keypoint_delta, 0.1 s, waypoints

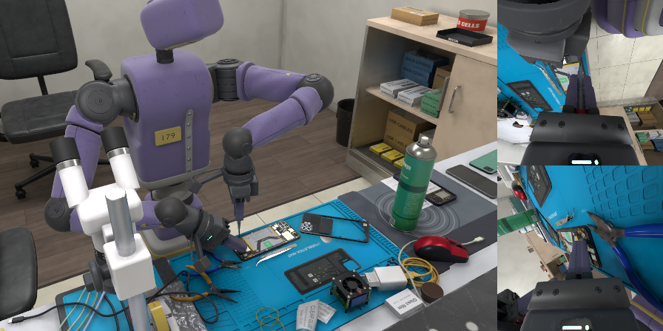R -14 644 692, 79 60 9, -60 80 -7, 0. L -19 586 737, 0 100 0, -18 0 98, 8. Camera 666, 0 53 85, 100 -1 0

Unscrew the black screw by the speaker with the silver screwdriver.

R500502500503496500498503500 L500503500492499488507499512
